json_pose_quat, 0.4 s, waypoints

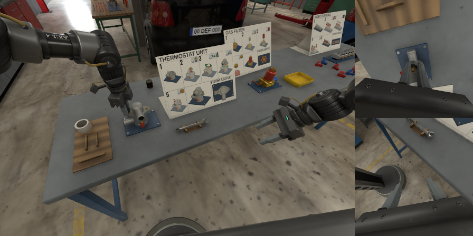R 411 -376 975, 16 55 -82, 96 -27 0, 64. L 601 160 978, 0 0 -100, 98 -17 0, 16. Base. Head -7 48. Camera 128 -10 1430, 66 -8 -74, -12 -99 0
{"right": {"position": [0.411, -0.376, 0.975], "rotation": [0.180, -0.760, -0.577, -0.240], "gripper": 0.064}, "left": {"position": [0.601, 0.160, 0.978], "rotation": [0.000, -0.766, -0.643, 0.002], "gripper": 0.016}, "base": [0.000, 0.000, 0.000], "head": [-0.123, 0.838]}

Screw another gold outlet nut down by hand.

{"left": {"position": [0.609, 0.167, 0.978]}, "head": [-0.124, 0.835]}
